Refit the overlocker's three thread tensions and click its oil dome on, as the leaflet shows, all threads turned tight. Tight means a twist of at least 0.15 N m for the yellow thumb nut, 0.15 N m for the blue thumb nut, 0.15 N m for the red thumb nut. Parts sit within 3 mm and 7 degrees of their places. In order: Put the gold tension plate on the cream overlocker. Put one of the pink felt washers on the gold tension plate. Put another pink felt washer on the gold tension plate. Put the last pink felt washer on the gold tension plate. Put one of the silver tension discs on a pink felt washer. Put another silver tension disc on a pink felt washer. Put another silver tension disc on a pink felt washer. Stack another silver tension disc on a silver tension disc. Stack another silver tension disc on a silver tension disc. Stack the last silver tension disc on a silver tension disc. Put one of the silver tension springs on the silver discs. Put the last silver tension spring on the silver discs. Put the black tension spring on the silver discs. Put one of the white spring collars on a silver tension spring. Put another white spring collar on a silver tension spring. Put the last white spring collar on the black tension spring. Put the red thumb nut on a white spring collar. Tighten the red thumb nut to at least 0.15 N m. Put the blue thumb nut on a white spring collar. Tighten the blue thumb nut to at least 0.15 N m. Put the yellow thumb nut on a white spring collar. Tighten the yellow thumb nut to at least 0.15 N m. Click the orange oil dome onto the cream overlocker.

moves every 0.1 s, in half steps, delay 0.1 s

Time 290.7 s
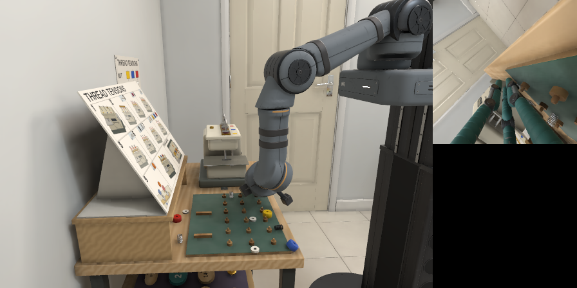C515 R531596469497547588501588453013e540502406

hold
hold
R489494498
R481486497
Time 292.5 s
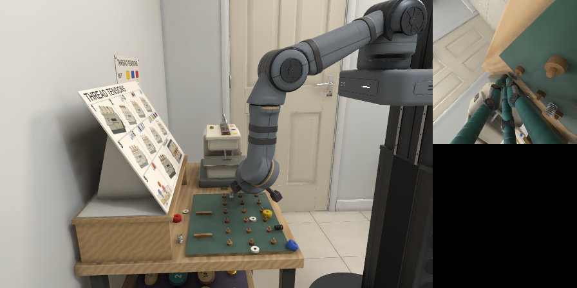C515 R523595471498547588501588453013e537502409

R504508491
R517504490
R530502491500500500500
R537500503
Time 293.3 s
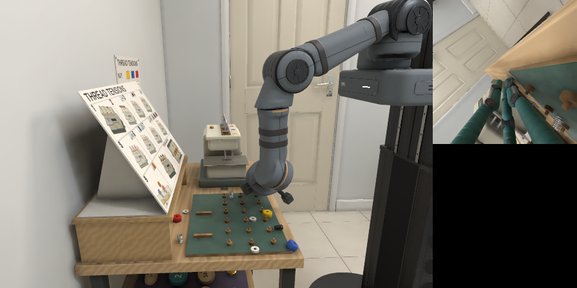C515 R531595470497547588501588453013e539502407

hold
hold
R501486498
R501472491
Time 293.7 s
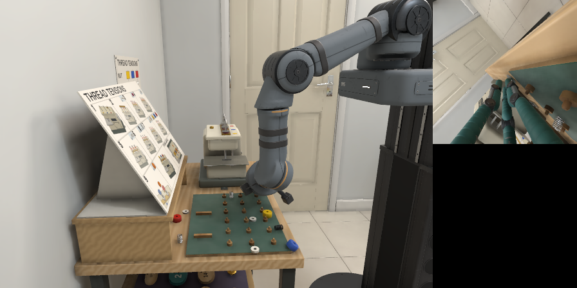C515 R532594470497547588501588453013e539501407

R501466484497500498500
R501468481493498496525
R501482488481494489500
R501494496469490481500
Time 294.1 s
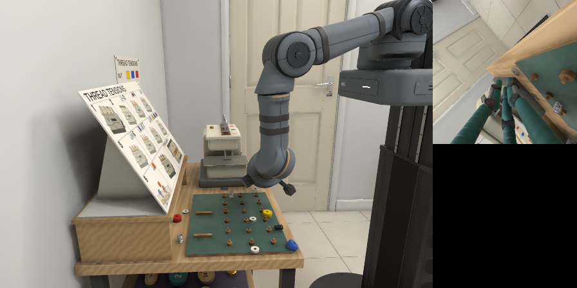C515 R532588467497553585506585447017e538490406

R502500501463486480500
R501500503463484480500
R502500501462484481500
R501500503462484481500
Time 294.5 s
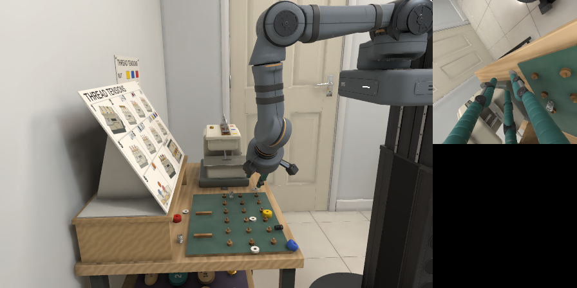C515 R531588467497575566525565428038e535474419

R501500506462482484500e509442583
R501498506461480486500
R502498501460478488500
R500498500462478489500
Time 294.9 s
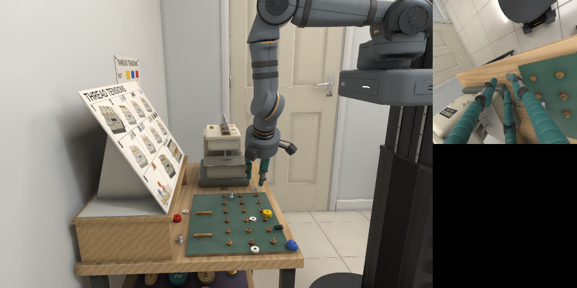C515 R532588468498591542543539418038e537462436

R499500502462478491500
R500500500461478493500
R500500500460476495500
R497500501462478496500
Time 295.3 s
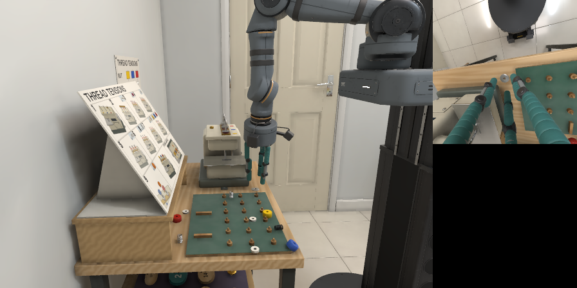C515 R532588468499599515559513420038e539456454

R497502505471484497500
R497506508481490499500
R498510506
R499510504
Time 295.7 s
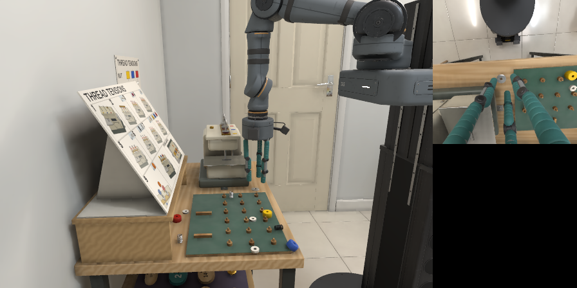C515 R532589469500600500566500425038e539456465

R499508502
R499506502
hold
hold
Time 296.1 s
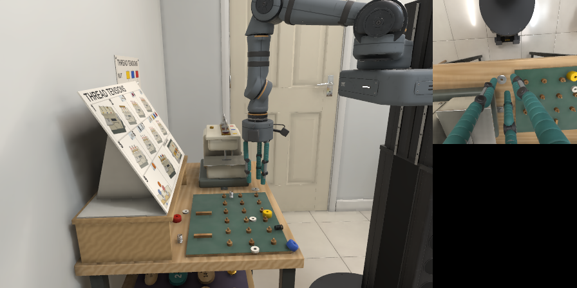C515 R532590469500600500565500424038e540458465

hold
R496514509
R493528517
R495534514501500498500
R498534506
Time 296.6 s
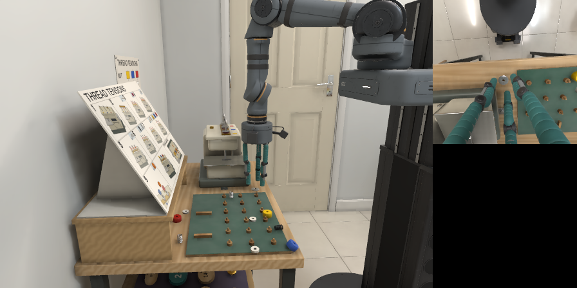C515 R531594471500600500565500424038e538462467

R499528502
R500518500
R500508500
R500508500500500500481
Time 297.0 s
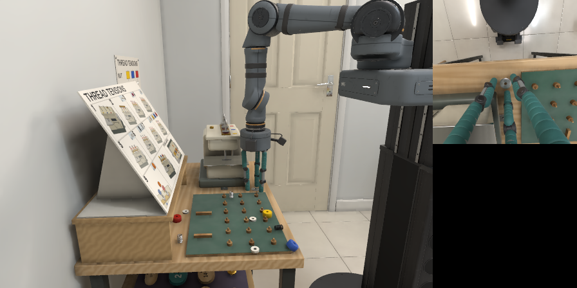C515 R531599472500600501566500424038e538466467

hold
hold
hold
hold
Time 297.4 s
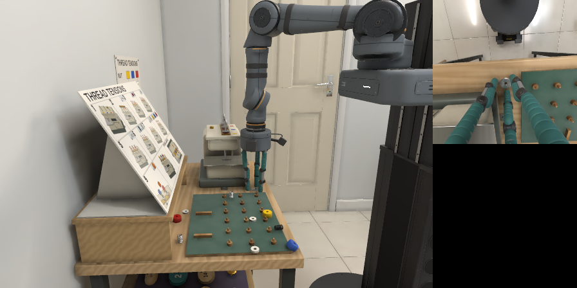C515 R531599472500600501565501424027e538466467

R501506498
hold
hold
R501506498500500500490
